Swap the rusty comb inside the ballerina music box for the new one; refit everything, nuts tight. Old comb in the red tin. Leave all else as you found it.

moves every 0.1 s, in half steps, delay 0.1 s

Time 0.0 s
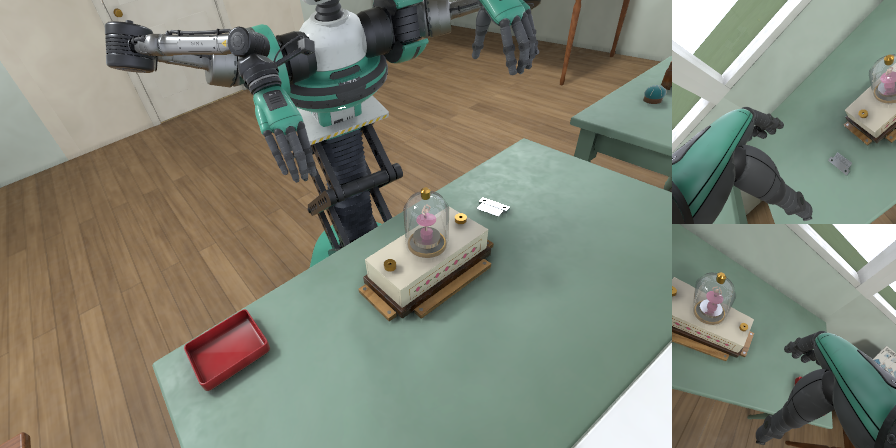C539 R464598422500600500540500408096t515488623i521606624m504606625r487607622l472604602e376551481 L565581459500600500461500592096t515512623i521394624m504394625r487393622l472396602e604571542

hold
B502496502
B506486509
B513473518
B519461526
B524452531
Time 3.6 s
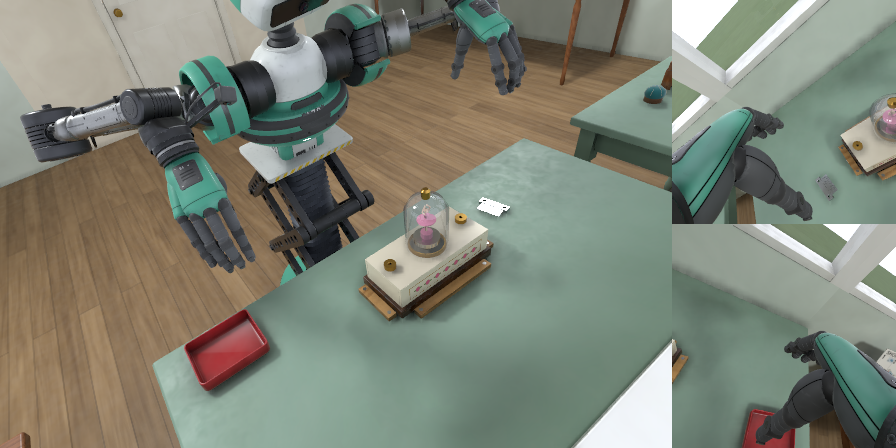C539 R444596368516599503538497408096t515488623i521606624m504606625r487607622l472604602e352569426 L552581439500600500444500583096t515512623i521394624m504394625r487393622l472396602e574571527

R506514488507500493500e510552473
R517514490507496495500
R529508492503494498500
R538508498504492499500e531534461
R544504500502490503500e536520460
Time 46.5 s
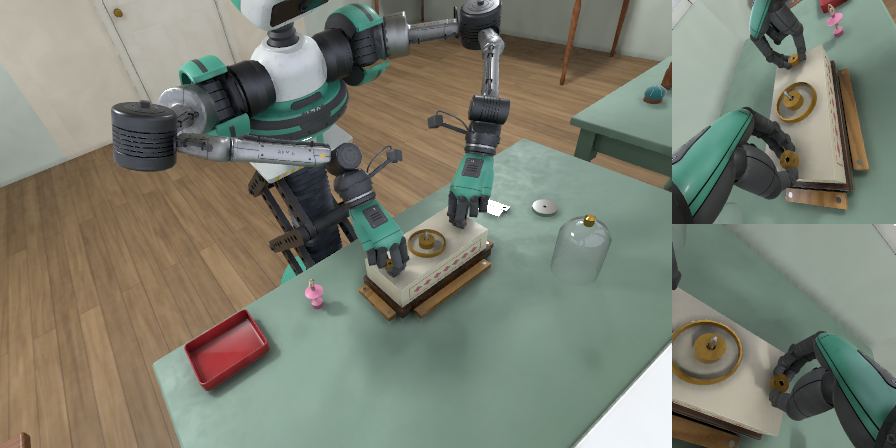C539 R501644390499600500556501417016t516530624i524562625m506561624r490540559l479540554e410564397 L541644416500600501543499590016t514472624i524440626m507440625r490460559l479461554e573579516

R499498498499422498500 L498500504500422500500
R499498498500424500500t500518495m500494498r500501498l500501499e470492506 L500500503500424500500
R499498498502426499500 L500500503499426498500r500499499l500499499
R500498497502430499500 L500498503499428498500
R500498497502432499500t499517494i499490497r499501499l500501499e481546491 L500498503499430498500e498502480
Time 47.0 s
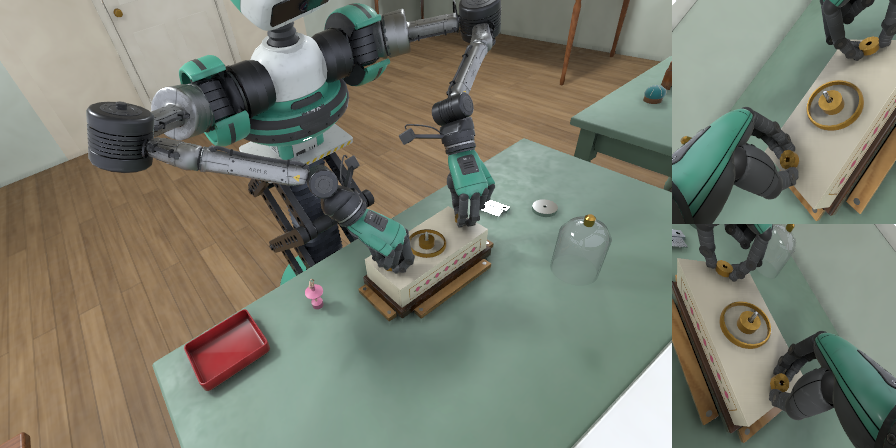C539 R501644390499600500596501472016t516531625i524562625m506561625r490542556l478541551e400563398 L541644416499600500478500597016t515472624i524440626m506440625r490459557l478460552e573575516

R500498497502430499500e484576487 L500498503500430500500i498511496r499499499l500499499
R499500498502426499500e494590487 L497500502502424499500
R500500500502422499500e512586489 L497500502502420499500
R499498498502410499500 L498498501502410499500e467496423
R500500500502396499500 L498498501502396499500
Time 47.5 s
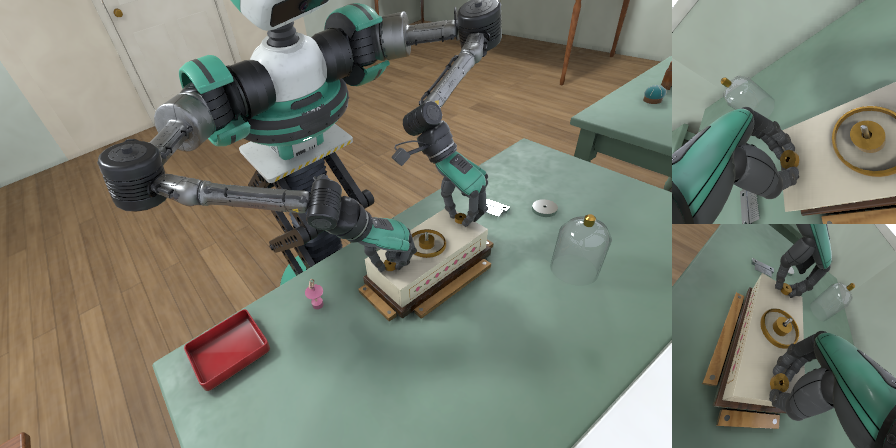C539 R501644389499600499593501536016t516531624i525562625m506561625r490543556l478542551e398580395 L541645417499600499422500562016t515472624i523440626m506441625r490458556l478458551e570577505

R500500500502386499500 L498498501502386499500
R500500500503384500500 L497500502502384499500e446508416
R500500500501384502500 L497500502503384500500e437474422
R498500501501386502500 L496500501503386500500e432456428
R498498501501418502500e587494519 L497498500502418499500e450466450
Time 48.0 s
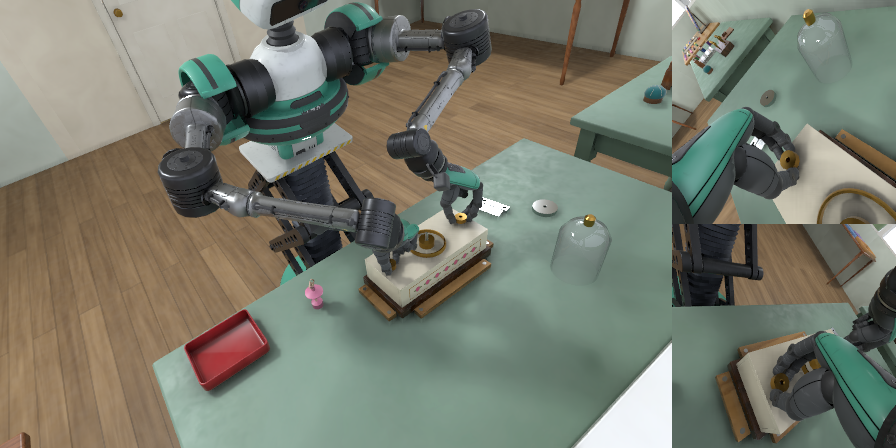C539 R501644389501600499519500598016t515531624i525562625m506562625r490543556l478542551e421587395 L541644417499600500406499467016t515472624i523440626m506442625r490458556l478458551e557577484

R500498500501462502500 L497498500502462499500
R500498500500490503500
L497498500500498500500
Lt502486497i499509497m500506498r500499500
Rt500515496i498492498
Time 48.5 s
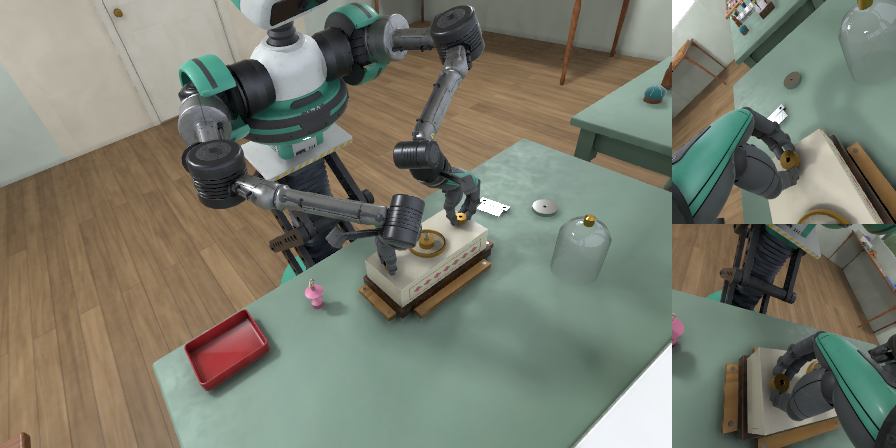C539 R501644389500600500492500600016t515531624i525561625m506562625r490543556l478542551e433587398 L541644417500600500418500443016t515472624i523440626m506442625r490458556l478458551e551573477

Rt500507499i499496499m500497499 L499498498500502500500t501494499i499504499m500503499
R498500501500504500500t500499500i500500499m500501500 L499500498500504500500t500501500i499500500m500500499r500501500e496490498
R498500501500506500500i500501500 L499500498500506500500i499499500m500499500e494482499
R498500501500508500500t500499499i500502500m500502500 L500500500500508500500t500502500i500499500m500499500e496480501
R500500500500526500500t500499500i500502500m500502500 L500498500500526500500t500502500i500498500m500498500e504480509
R500500500500550500500t500497500i500504500m500504500 L500500500500550500500t500504499i500497499m500497499
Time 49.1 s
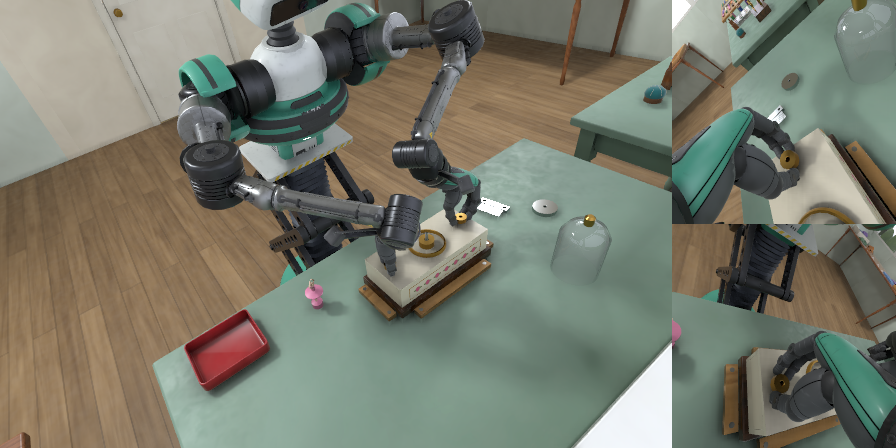C539 R501644389500600500496500600020t514528624i525563625m506563625r490543556l478542551e432587398 L541644417500600500416500446020t515474624i523438626m507439626r490458556l478458551e550570477

R500498500499576498500i500503500m500503500 L500498500500574500500i500496499m500496499
R498498501497594500500i500503500r500499502l500499501e401492484 L500498500500594500500t500501500i500498500m500498500
R498498501500604500500t501500500i499501500m500501500r500499504l500499503 L500498500499604498500t500498500i500497500m500496500r500501502l500501501
R500498500500608500500r500498504l500499504e401480499 L500500500500606500500l500501503
R500498500499608498500r500499506l501497504 L500498500498606501500t500498500r500501506l501503504
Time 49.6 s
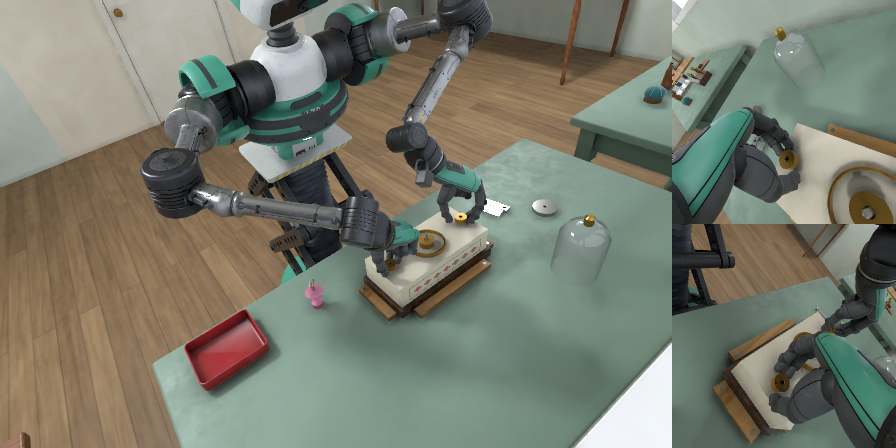C539 R501644389499600499552501586026t514526624i525567625m506567625r490542557l478542551e412586394 L541644417500600500400500503027t515477624i523434626m507436625r490458556l478458551e558564488

R500498500499606498500l501498504e424460510 L500498500498604501500r500501504l501501506e543494585
R500498503499596498500r500500504l500500503e453452509 L498500501500596500500l501500504
R500498500499584498500l500500503 L500498500500584500500r500500502l501500503
R500500500499578498500r500500502l501500502 L502500499498576501500r500500502l500500502
R500500500500576500500r500500502l501500501e495484503 L502498499498574501500r500500502l500500502e515502548
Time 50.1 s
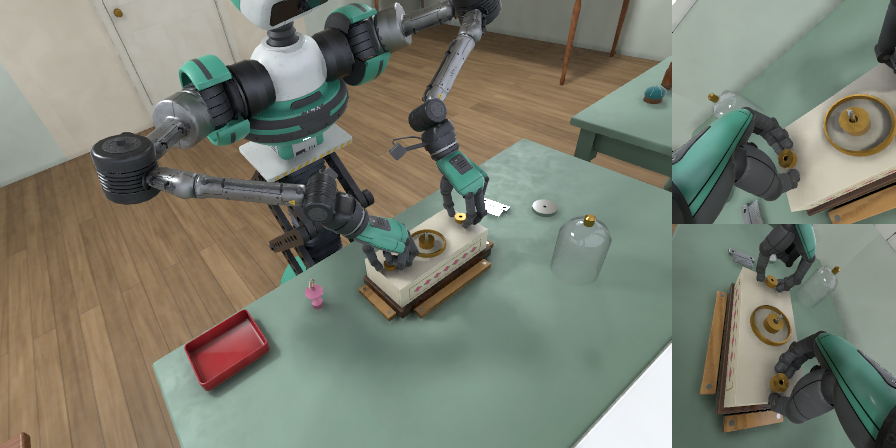C539 R501644389499600499600501504026t515526624i524567625m506567625r490540564l478540558e396576396 L541644417500600501447499585027t515475624i523432625m507433625r490460562l479461557e568563506

R500498500500576500500l501500501 L502500499500576500500r500500502
R500498500499578498500 L502500499501576502500r500500502
R502498499499576498500 L502500499501572502500r500500502
R502498499498572501500 L502498496498568501500e512538514
R500500500498570501500 L500498497498568501500e517570510
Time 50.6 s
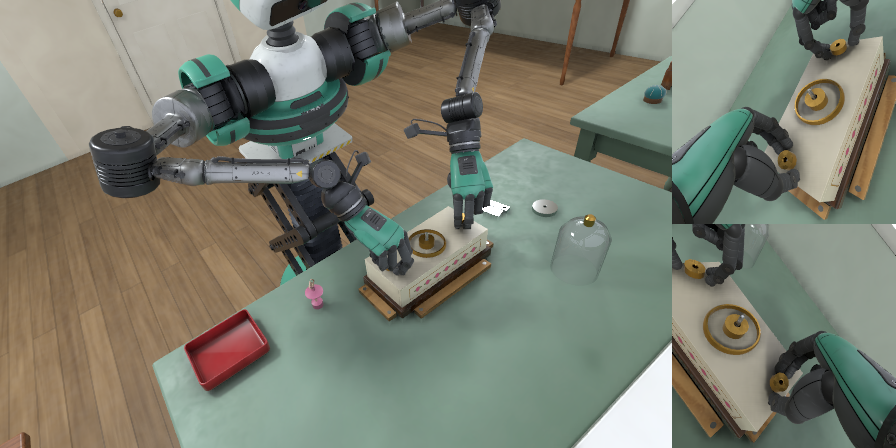C539 R501644390500600500581500441026t515526624i524567625m506567625r490540566l479539560e398574396 L540644417500600501511499599027t515475624i523432625m507433625r490460565l478461559e570564514

R500500500498574501500 L501500502498574501500e515590504
R500500500500582500500 L501500502500584500500t500499500e505582487
R500500500500592500500 L501502502500592500500
R500500500500600500500e595502506 L497500500500602500500
R498502501500606503500 L497500500498606501500
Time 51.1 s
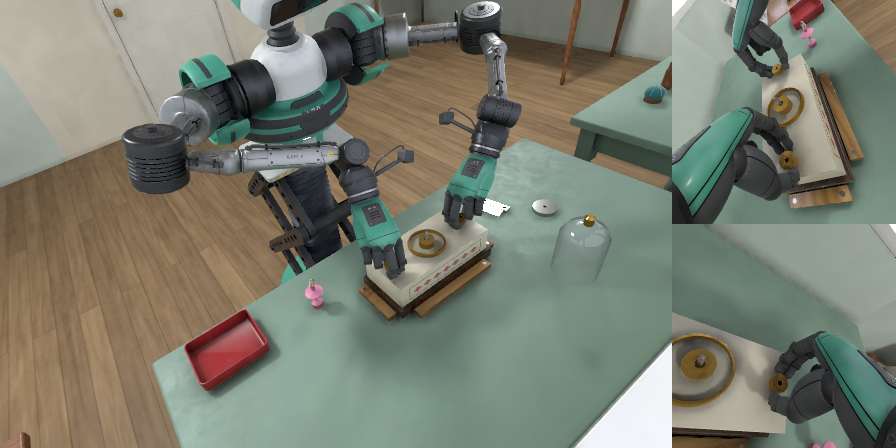C539 R501644389500600500531500405026t515526624i524567625m506567625r490540566l479539560e414574395 L541644416500600501567499575027t515474624i523432625m507433625r490460566l478461559e573583512

R500500503500608503500 L497500500498608501500
R500502503501608502500e589502523 L498500501500610500500e451508403
R500502503501608502500e587468534 L498500501500610497500
R500498500500592500500e573460534 L498498501500592497500e444488417
R501498502500554500500 L498498501502552499500
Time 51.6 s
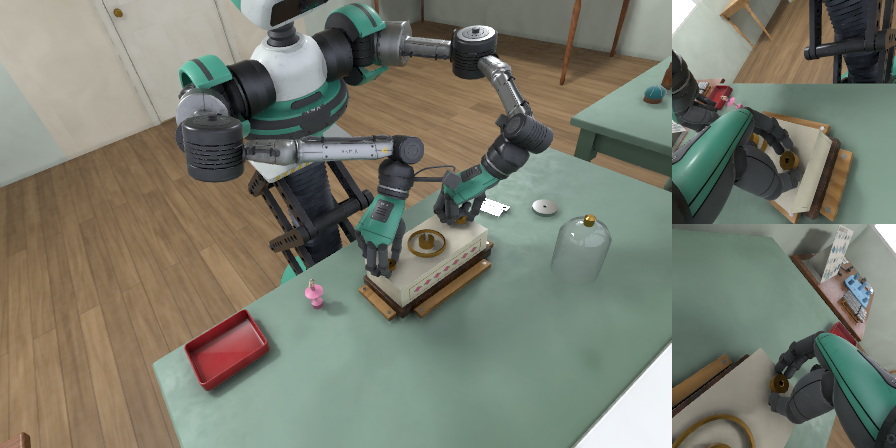C539 R501644389500600500434500425026t515526624i524567625m506567625r490540566l479539560e437573400 L540644417499600500598501479027t516475624i523432625m507433625r490460566l478461559e562587490

L500498500500518497500t499499500
hold
hold
R500498500500498500500t500504500i500495500m500496500 L500500500500498497500t500501500i500504500m500504500
R499498498500496500500t500505500m500495500 L502500499502496499500i500505500
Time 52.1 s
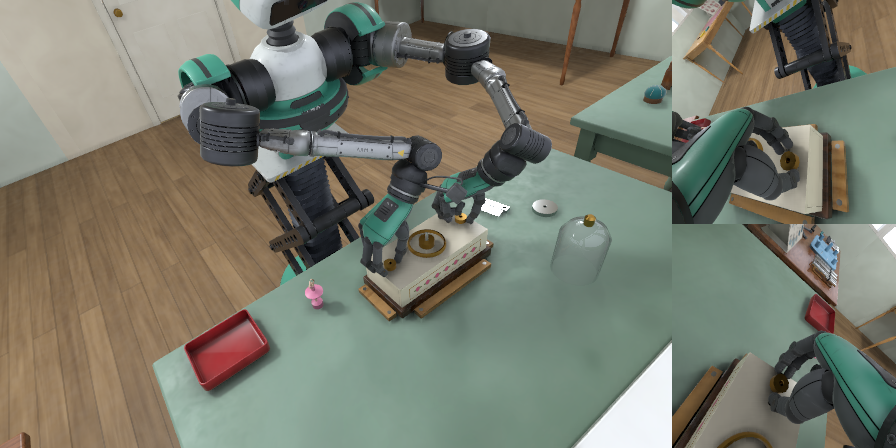C539 R501644390500600500418500443026t515526624i524567625m506567625r490540566l479539560e442571403 L540644417500600500590500457027t515475624i523432625m507433625r490460566l478461559e558586484

R499498498500494500500t500505500i500495500m500495500 L502498499500496500500m500504500
R500500500500494500500t500499500i500495500m500495500 L500498500500496500500i500505500m500504500
R500500500500496500500i500495500m500495500 L500498500500494500500i500505500m500504500
R498500501500488500500t500505499i500498499m500499499 L500500500500486500500i500503500m500504500
R500500500500452500500t501513497i499497498m500497498r500500498l500500498e477476495 L500500500499452498500i500499499m500504500
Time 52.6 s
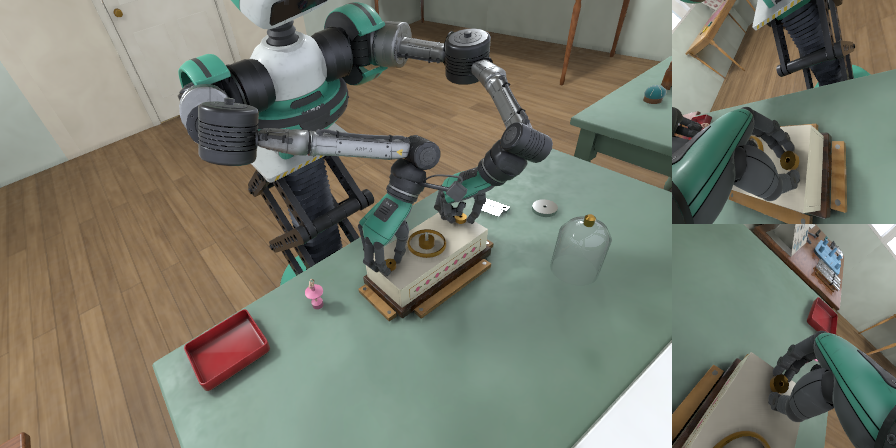C539 R501644389500600500420500440020t515526625i524561626m506561626r490540566l479539560e441571402 L540644416500600501592500461022t515475624i524438626m507439625r490460566l478461559e558586484

R502498499500412500500t501520495i498494498m500495497r500500497 L503500500499412498500m500504500e554494580
R500496500500390500500t501520494i498492497m500494497r500500497l501500497 L503498500500390500500t500499500i500501500m500499500
R500496500500386500500r500500497 L503498500498384501500t501494499i500504500m499503499r500500499e551482603
R499498498500388500500i499491497m500493497r500500497l501501497 L503500500498384501500t501487497i499507498m499507496r500500497l501500498
R499496498500390500500r500500497e403488488 L503498500498388501500t501483496i499509497m499510496e527464584
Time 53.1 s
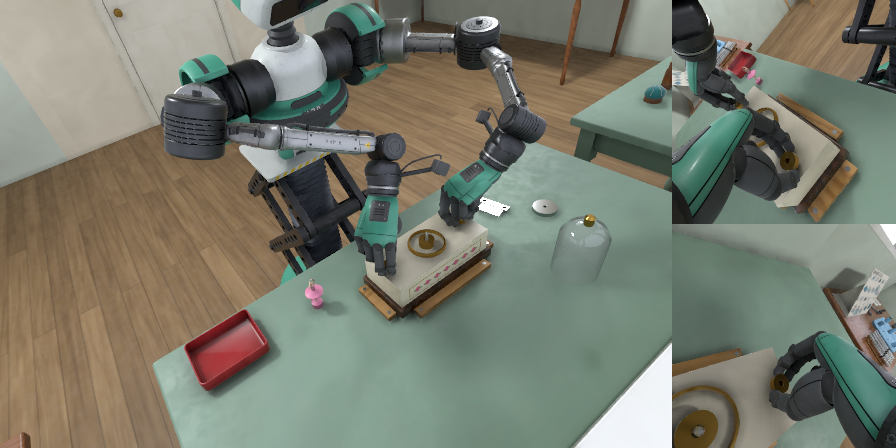C539 R501644389500600500481500402016t516530624i523562625m506561625r490540563l479539557e428564399 L540644416501600501595499532020t515474624i524439626m506439626r490460566l478461559e569584502

R499496498500402500500r500500497l500500498 L503498500498402501500i498509497r500500497l501500497e513448557
R499496498500416500500r500501497l500500498 L501498502497416500500t502486496r500500497
R500496497502424499500 L501498502499424498500i498509497r500500497l501500498
R500496497502428499500t500517495i498490497r500501498l500501498e442504502 L501498502500426500500r500500497l500500498e497472507
R499498498502428499500 L500500503501428502500r500500497l500500498
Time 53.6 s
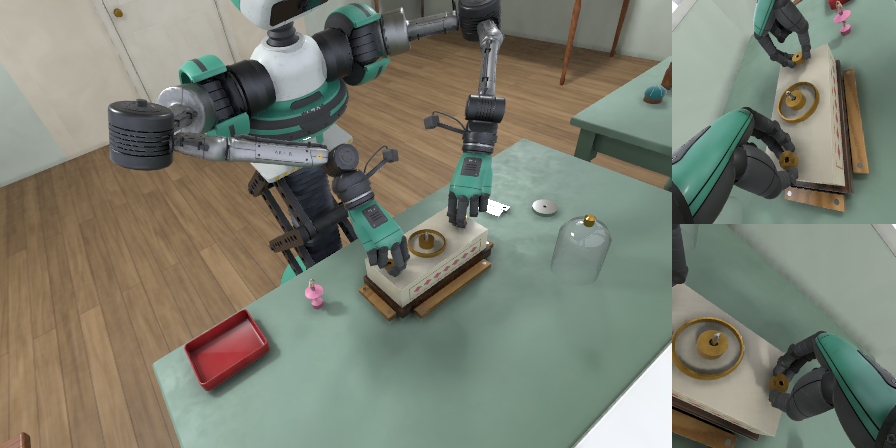C539 R501644390499600500561501421016t516530624i524562625m507561625r490541558l479540553e407564397 L541644416501600500539499592016t515471624i524439625m506441626r490460561l479461556e573573516

R499498498502428499500e467490506 L500500503498428501500e500508497
R499498498502430499500r500501499l500501499 L501498502500428500500r500499498l500499498
R499498498502434499500 L501498502500430500500
R499498498502436499500e485534493 L501498502500432500500
R502498499502434499500t499517495r499501499e480560489 L500498503500432500500r500499499l500499499
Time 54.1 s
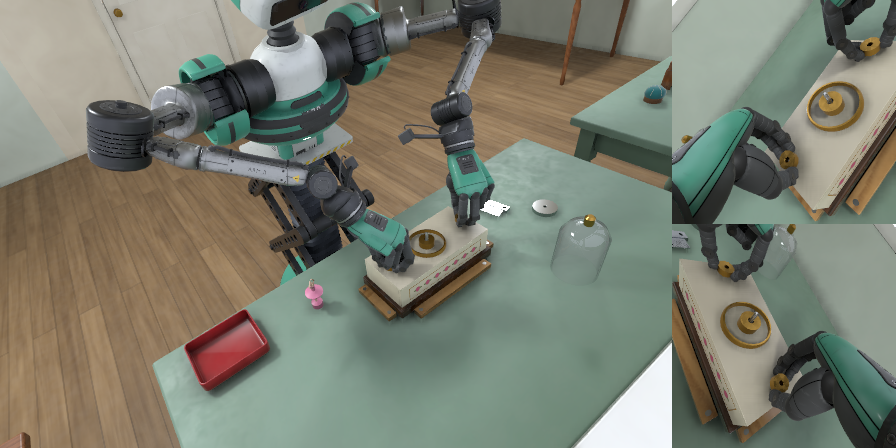C539 R501644390499600500596501472016t516530624i524562626m507561625r490542557l478542551e400563398 L541644416499600500477500597016t515471624i524439625m506441626r490459558l479460553e572572515

R500498500502428499500e488584486 L500498503502428499500
R500498500502424499500e504588488 L500498503502424499500t500492498i498507498m500506497r499499499l500499499
R499498498502416499500e525580490 L500498503500416500500t501489497i498508497m500507496r499499499
R499498498503404500500 L501498504500402500500t501488497i498509497m500508496
R499500498503392500500 L501500504503392500500t501486496i498510497r500498499
